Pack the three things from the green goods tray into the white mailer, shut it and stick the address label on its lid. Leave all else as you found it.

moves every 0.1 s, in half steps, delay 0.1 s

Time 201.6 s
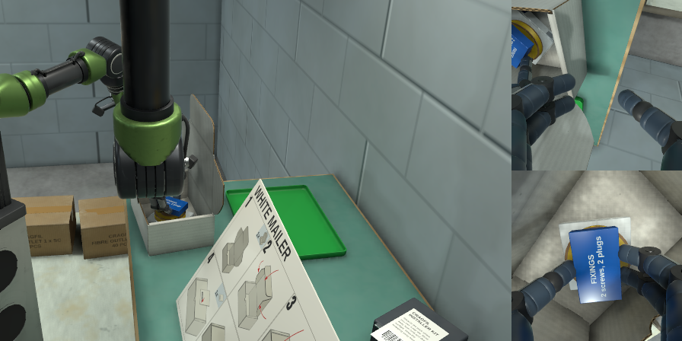C528 R462676536511599494458500409036t500474644i512527646m488527646e466601441 L442656574540591487476524594040t500529645i512472646m488472647e374601494

Rt500514496m500486496
hold
hold
Rt500507498i500493498m500493498 L493502500
R498496499t500501500i500500501m500500501 L480504503497500500500
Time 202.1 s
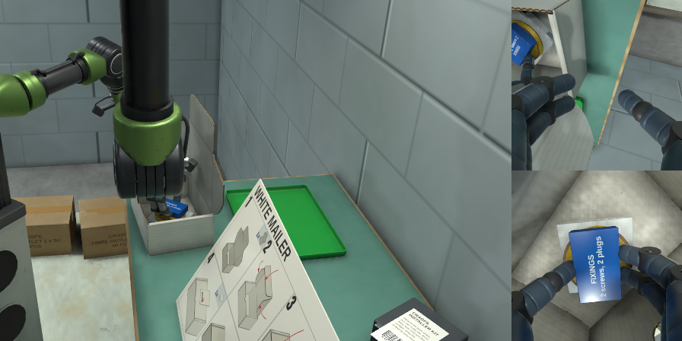C528 R462677536511599495458500409036t500474644i512527646m488527646e466601441 L442656574540591487476524594040t500529645i512472646m488472647e374601494

R498488499t500499500i500502500m500502500 L462510507
R498474499t500498500i500503500m500503500 L449514511494500501500
R493450502502500504500t500497500i500503500m500503500 L437518513493502502500
R484430505504500508500t500492500i500507500m500507500 L436518514493502502500
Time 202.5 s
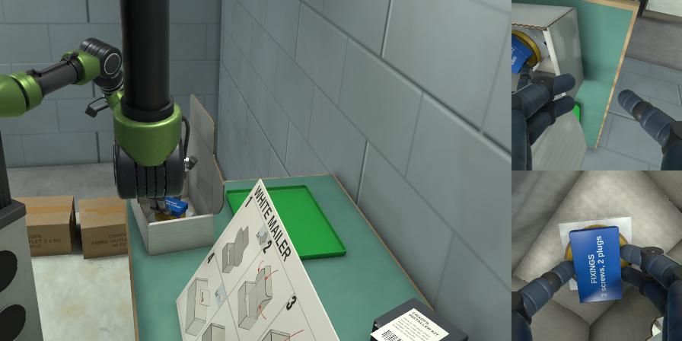C528 R462675536511599495458500409041t500471645i512530647m488530647e466601441 L436658575540591485476526594040t500529645i512472646m488472647e373601493

R461416515510498520500t500492501i500507500 L444514510
R440418522514496531500m500505500 L458510508496500502500
R433432525515496534500 L475506503
R441450521513496530500
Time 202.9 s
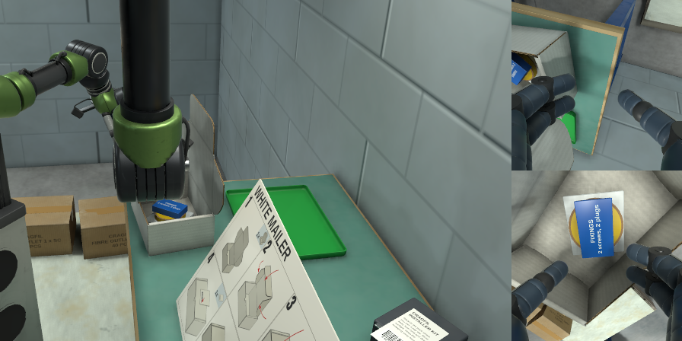C528 R455663539500600500459500409055t500463646i512536647m488536647e466601439 L428660577539590482477529593040t500529645i512472646m488472647e372601493

R462472514508498519500t500499500
R480486507
hold
hold
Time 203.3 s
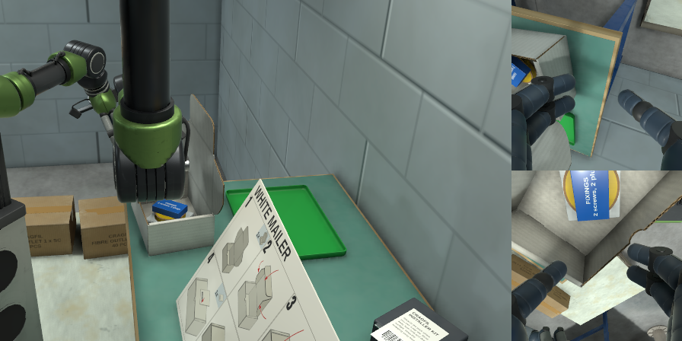C528 R449658542489599504460500408057t500463646i512537647m488536647e466601438 L427661577539590482476529593040t500529645i512472646m488472647e372601493

R500498497502500501500
hold
hold
hold
hold
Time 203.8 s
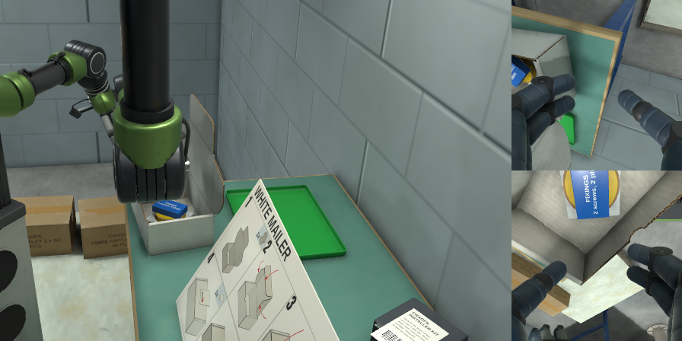C528 R448658542488599505460500408057t500462646i512537647m488536647e466601438 L427661577539590482476529593040t500529645i512472646m488472647e372601493

hold
L501498498
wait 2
B499502497
B498508488
B496517475
B493526461
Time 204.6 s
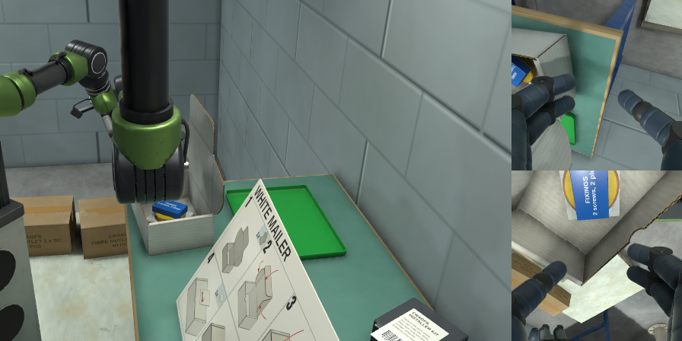C528 R449658541488599505459500409057t500462646i512537647m488536647e465601438 L428661577538591481477529593040t500529645i512472646m488472647e372601494

B491535450
L493500500 B490542439
B489548431
B488551424
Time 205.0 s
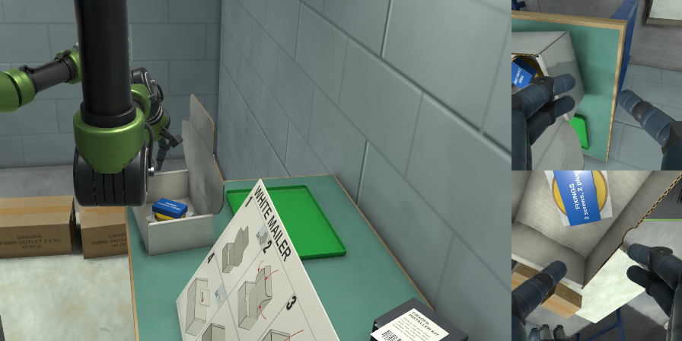C528 R448658539489599507447500415057t500462646i512537647m488536647e451601434 L433660577535591476490529595040t500529645i512472646m488472647e366601502

B488554421
B488554420
B488553421
B489550425
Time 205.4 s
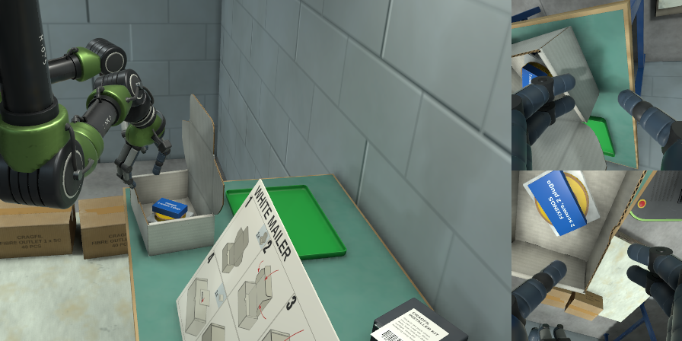C528 R447658535491599509430500429057t500462646i512537647m488536647e426601432 L440661576529590469512529595040t500529645i512472646m488472647e359601518

B489547432
B490541441
B492533451
B494525462
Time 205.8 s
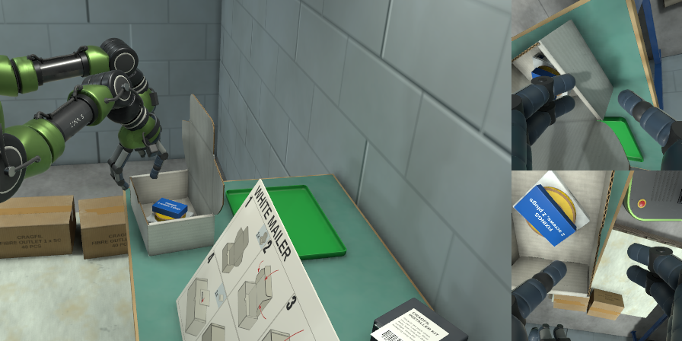C528 R445658532493599510417500444057t500462646i512537647m488536647e404601435 L446661574523590464530529591040t500529645i512472646m488472647e355601532

B496516476
B498507489
hold
hold
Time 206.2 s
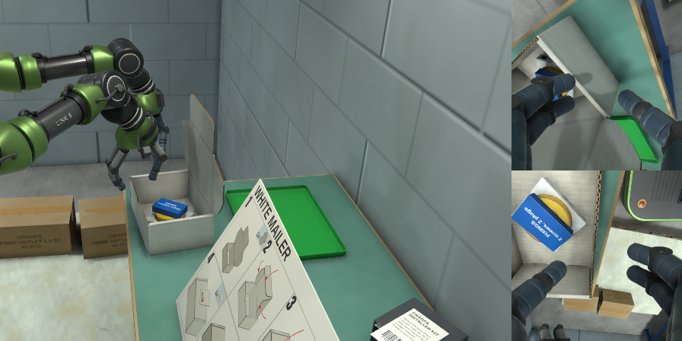C528 R444658531494599511413500451057t500462646i512537647m488536647e396601437 L449661572520590462537529588040t500529645i512472646m488472647e355601538

hold
hold
hold
hold
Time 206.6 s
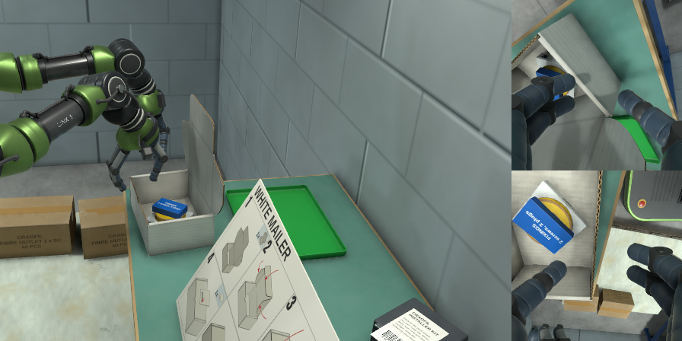C528 R445658530494599511413500451057t500462646i512537647m488536647e396601437 L449661571520590462537529588040t500529645i512472646m488472647e355601538

hold
hold
hold
R514496480506506502500t500505500i500495500m500495500 L500494502500502496500
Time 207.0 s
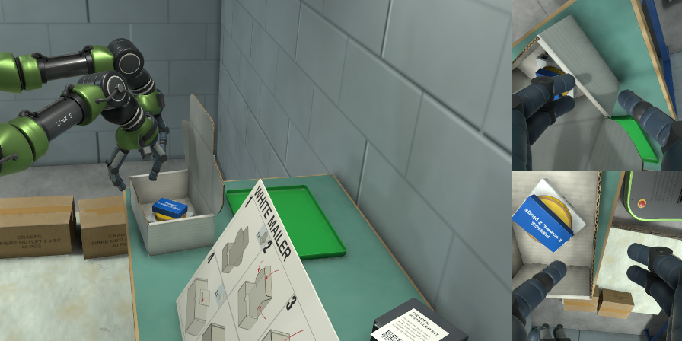C528 R444658531494599511413500451057t500462646i512537647m488536647e396601437 L449661572520590462537529588040t500529645i512472646m488472647e355601538

R534490460510516506500 L502488510498506492500
R562484428520530510500t500505500i500495500m500495500 L506478520496510486500
R586476402528542512500t500505500i500495500m500495500 L512468528494514480500
R602472382534550514500t500503499i500498499m500498499 L518458538492518472500
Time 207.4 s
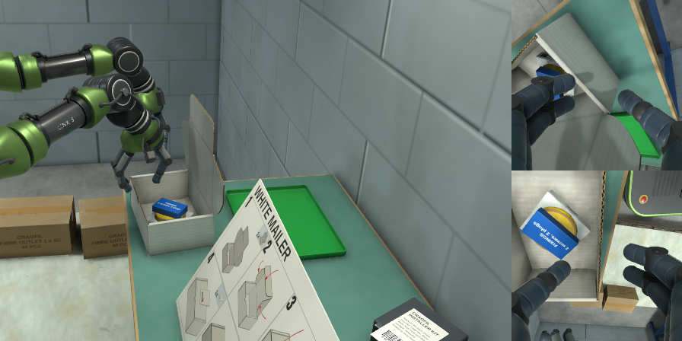C528 R449657526492598516410500457048t500467646i512532647m488532647e395601434 L449659573522589461540528587040t500529645i512472646m488472647e354601538

R613468374538554514500t500508498i500494499m500494499 L524448544492520464500
R617466376540556512500t500502500i500498500m500498500 L530444548494520458500
R620462385544558512500t500507499i500495499m500495499 L534442546494518456500
R626458407548556510500t500498501i500500501m500501501 L538448542496514458500
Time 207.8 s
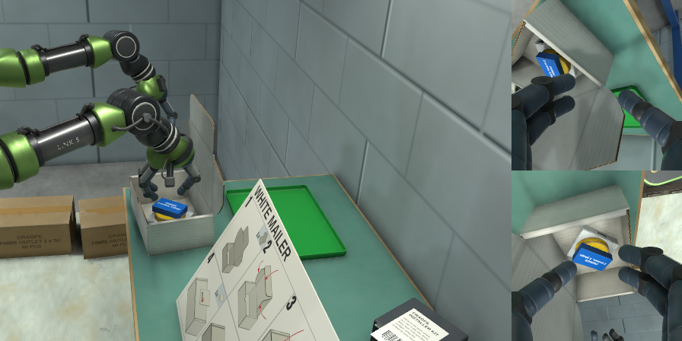C528 R464652510491593535402498480038t500472645i512528646m488528646e388600429 L453653579531584455552525582040t500529645i512472646m488472647e356601540

R630456433552550508500 L538454536496510464500
R618460462548540504500 L532464528496506472500
R596466482538528502500m500501500 L522474518498502480500
R558478494524516500500 L512484510498500488500
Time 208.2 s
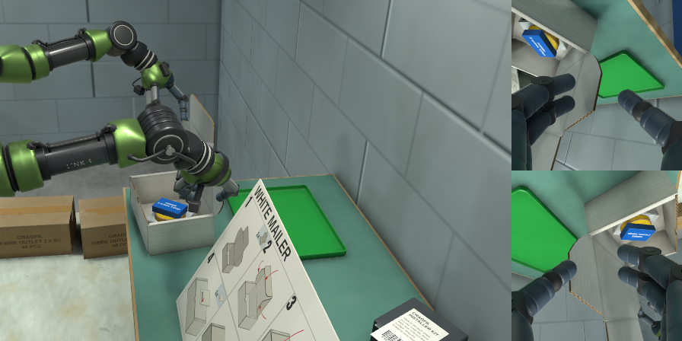C528 R487645497500578563401492510039t500472645i512528647m488528647e389601432 L460644586546574450563513577040t500529645i512472646m488472647e358600543

R528488498
L500496500500500496500
hold
hold
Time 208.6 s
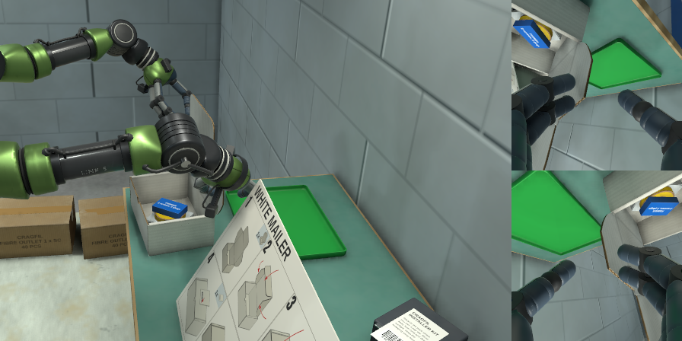C528 R495642496504571571402490516039t500471645i512528647m488528647e392601434 L462642587549571450564510576040t500529645i512472646m488472647e359600544

hold
hold
R494504508t500504500i500495500m500495500 L502502490t500497500i500504500m500504500
R490510520t500505500i500494500 L504508478t500496500i500505500m500505500
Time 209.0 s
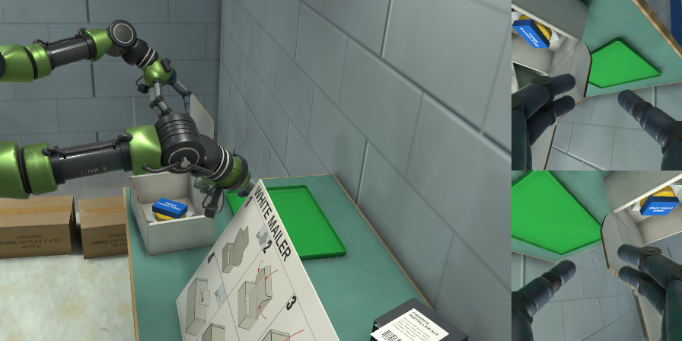C528 R495642496504571571402490516039t500471645i512528647m488528647e393601434 L462642587550571450564510576040t500529645i512472646m488472647e359600544

R482520538t500505500i500494500m500495500 L508518462m500505500
R480526550t500505500i500494500m500495500 L512524450t500496500i500505500m500505500
R480526550t500505500i500494500m500495500 L512526452t500496500i500505500m500505500
R484520540t500505500i500494500m500495500 L510522458t500496500i500505500m500505500
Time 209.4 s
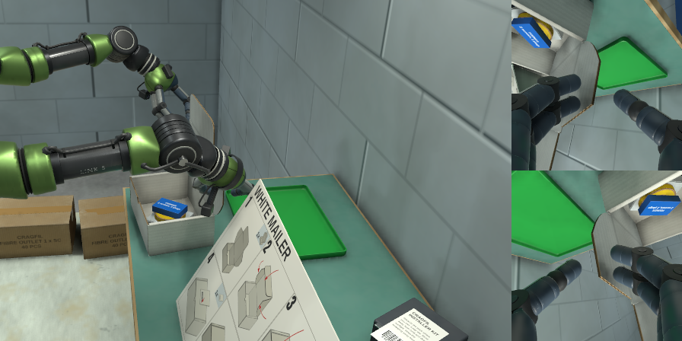C528 R492645502504571570402490516026t500478645i512520647m488522647e392601434 L463645582550571450564510576029t500524645i512478646m488478647e358600542

R488512526t500505500i500494500m500495500 Lt500496500i500505500m500505500
Rt500505500i500494500m500495500 Lt500496500i500505500m500505500
Rt500505500i500494500m500495500 Lt500496500i500505500m500505500
Rt500505500i500494500m500495500 Lt500496500i500505500m500505500
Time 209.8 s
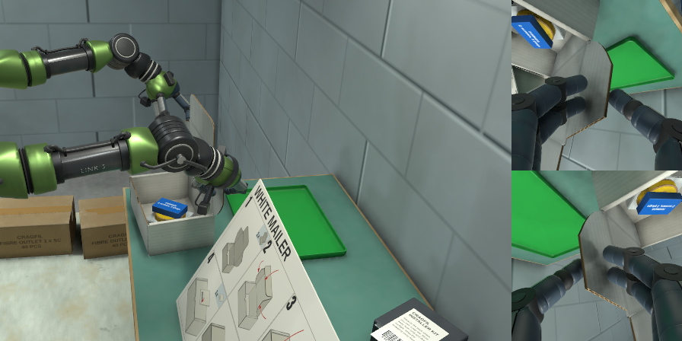C528 R491648507504571570402490516014t500484645i512513647m488516647e393601434 L465648578550571450564510576018t500519645i512484647m488484647e357601541

Rt500505500i500494500m500494500 L498498498t500496500i500505500m500505500
Rt500505500i500494500m500494500 Lt500496500i500505500m500505500
Rt500504498i500496498m500496498 Lt500496501i500505500m500506500
Rt500512494i500491495m500490495 Lt500501501i500505500m500501500
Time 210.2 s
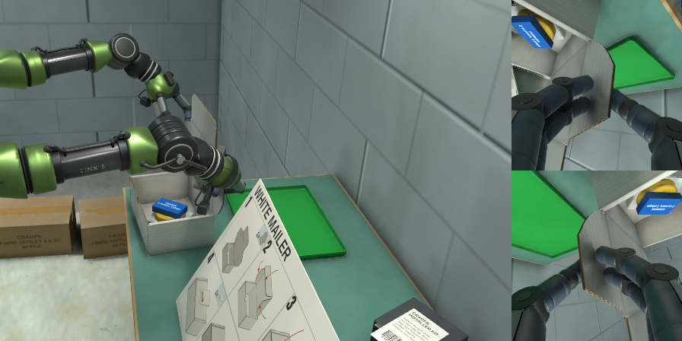C528 R491648507504571571402490516005t500488646i512507647m488513648e393601434 L465647578550571450564509576009t500515645i512489647m488488647e357601540

Rt500519489i500487492m500484491 Li500505500
R496498498500502498500t500520489i500487493m500481491 L496500498500498500500t500497499i500501500m500503499
R486500496502516496500 L488500492500484498500t500488495i500505497m500510496
R472500494502532494500 L476500486502470494500t500480491i500511494m500516493
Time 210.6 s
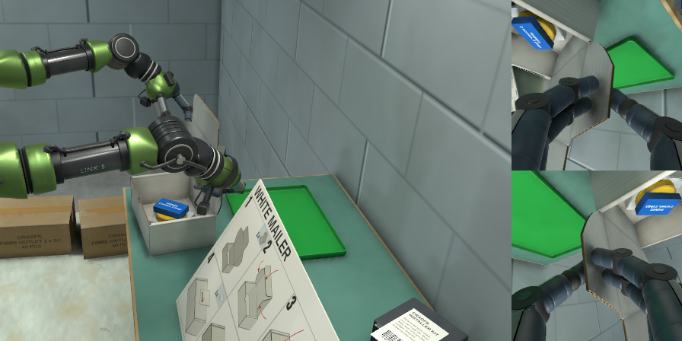C528 R491648507505571570402490517000t500491644i512503644m488511646e393601434 L465648578550571450563510577006t500515646i512493647m488489647e356601540

R460500494504544492500 L466500478502456492500t500477488i500515492m500520490
R450500496504550492500 L460500472502450492500t500481490i500512494m500521490
R448500502504552494500 L462500466500448494500
R448502508504554498500 L464500460498448496500m500521490
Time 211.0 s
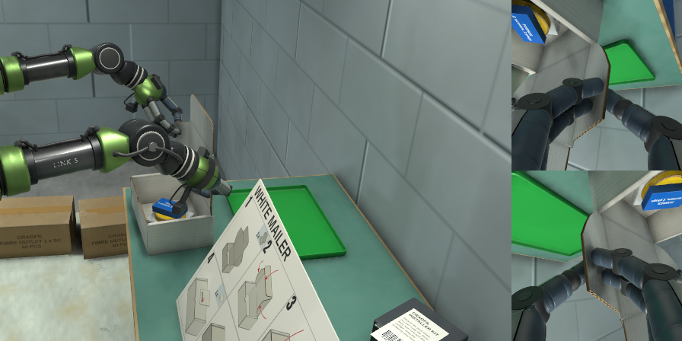C528 R486648506520570569407493535000t500491644i512503644m488511646e385600428 L461648575561570461548507588000t500510644i512498644m488490646e347601533

R450502516504552498500 L470502454498448496500
R452504524504550498500 L476504448498450498500m500519491
R452506532504546498500 L482504444498456498500
R454506538502540500500t500517491i500486493m500486494 L488506442498462498500
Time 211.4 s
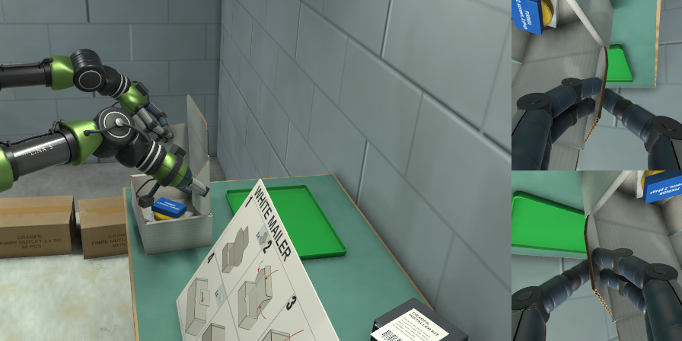C528 R477649508542568560422493563000t500492643i512504645m488508645e383599422 L455649568571568482518508598000t500510644i512497644m488494646e334599529

R458508542502532500500 L494508446500468496500i500514492m500515492
R464512540502524498500i500483492m500489495 L496510450500474496500
R468516532504516496500 L494514460502482494500t500483492i500518491m500512494
R470520520504510492500i500480489m500492496 L490518468502488490500i500519489
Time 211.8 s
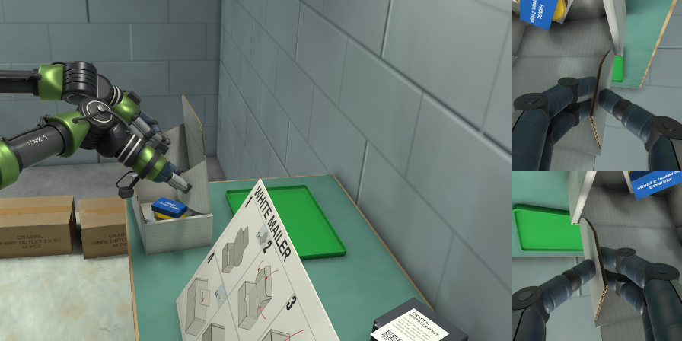C528 R471650513553566552435493576000t500492643i512507646m488505644e388600422 L454650560574567495500508600000t500509643i512493646m488496645e329598532

R468530506506504482500 L480526476506494480500
R466538498510500474500t500516492i500477487m500493496 L472536480510498472500i500522488m500510495
R464546494510498470500 L468544482510502468500
R466550492510498470500 L468548484510504470500
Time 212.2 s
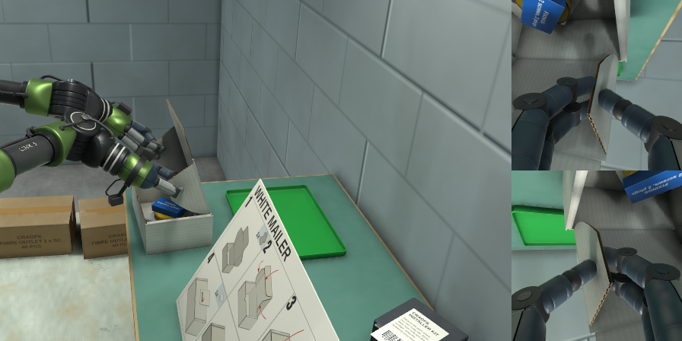C528 R467653514562558553438496578000t500492642i512508647m488505644e389600421 L451654557581558501496504600000t500509643i512492646m488497645e325597534

R470554494508496474500 L474550486508504474500t500484492i500523486m500509495
R474554494506496478500t500515493i500476486m500494497 L476550488508504480500
R478556494504494484500 L480550490508504484500
R482554494502494488500 L482548492506506488500t500484493i500524485m500508496
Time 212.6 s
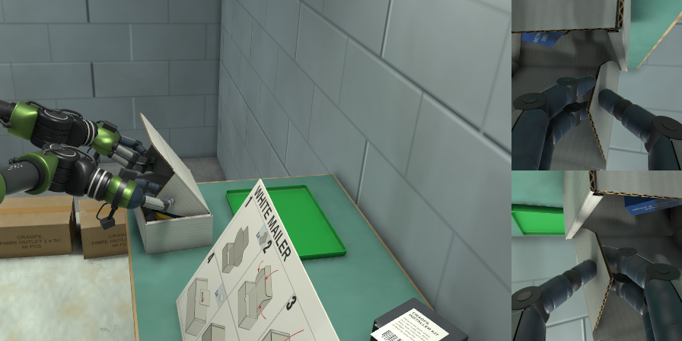C528 R463660512570545556437501578000t500492642i512509647m488505644e391600420 L447661555589546503498499600000t500509643i512492647m488497644e321596535

R488540496i500475485m500494498 L490534494504504492500
R492526498 L494520496
Lt500484493i500525484m500507497
hold
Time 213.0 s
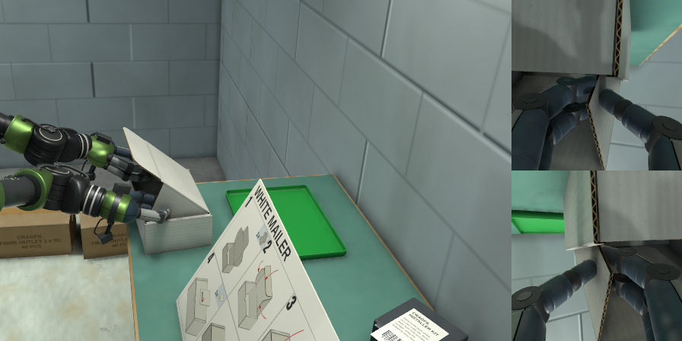C528 R461665512571540558436503577000t500492642i512508647m488505644e392600421 L445666554591541502499497600000t500509643i512492647m488497644e322597536

Rt500514494i500474484
hold
Lt500492497i500514493m500503499
L500502498t500501500i500501500m500501500
L498500498t500502500i500499500m500499500
Ri500473483m500495498 L498500500t500502500i500497500m500497500
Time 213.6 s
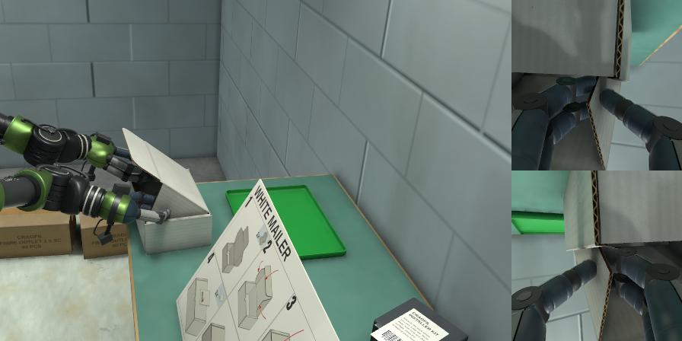C528 R461666512571540558436503576000t500492642i512508647m488505645e392600421 L445666554591541502499497600001t500512644i512490648m488497644e322597536

L494498502t500502500i500497499m500495500
L488496504t500507500i500490499m500488501
L472492508500502500500t500519501i500483500m500479502
L452484510t500530500i500479500m500474502
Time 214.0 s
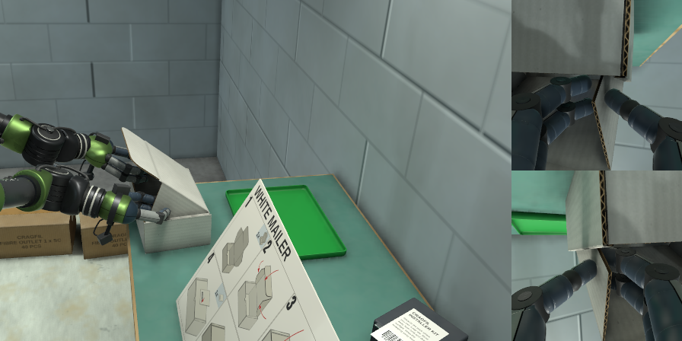C528 R461666512571540558435503576000t500493642i512508647m488506645e392600421 L444666554591542502500497600014t500518644i512484647m488489645e321596535

Rt500513495i500473482 L438478516500502500500t500537498i500475500m500474502
L430476518498502502500t500528499i500474499m500472500
L434474526496498508500t500511501
L444474534492492512500t500499501
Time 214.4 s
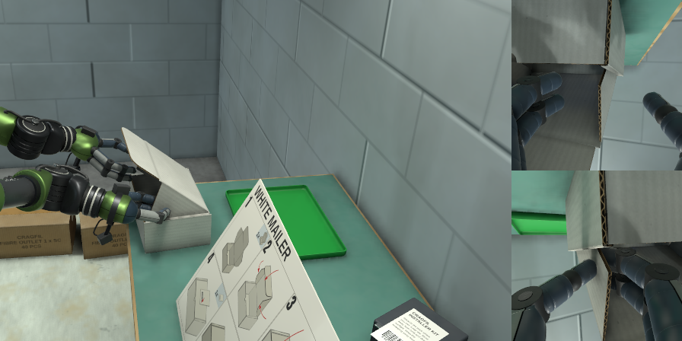C528 R461666512571540558435503576000t500492643i512508647m488506645e392600421 L434663557591542500501498600082t500556644i512456647m488457647e313593533

L458472544488486518500t500496501i500496500
R500506500 L474474552484482520500
L488478556482480522500
Ri500472481 L502484558482480522500m500499500
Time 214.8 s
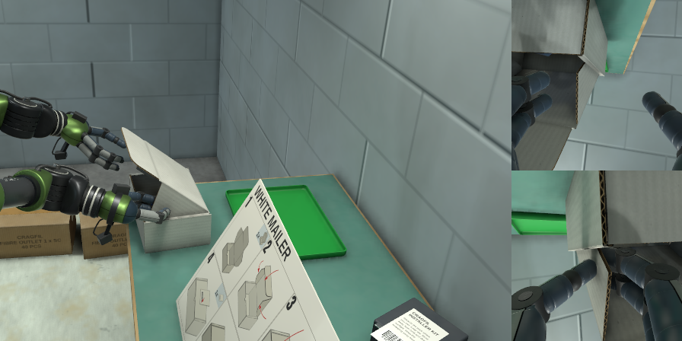C528 R461666512571540558435503576000t500492643i512508647m488506645e392600421 L427659564586551504493504600086t500553645i512449647m488450646e307590525

L518490558480484524500
L534498558476488526500
L552504554470496530500
Rt500512496m500495498 L568510550464506532500
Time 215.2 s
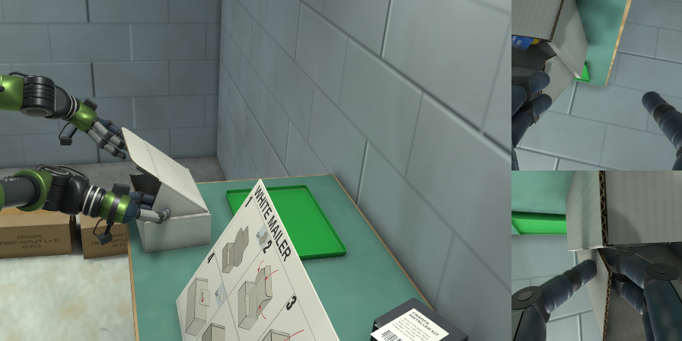C528 R461666512571540558435503576000t500492643i512508647m488506645e392600421 L430658573578562505483514597086t500552645i512449647m488449646e313592519

L582512542456516532500
L594510536450528532500
L600506528444536530500
L598500520440544526500
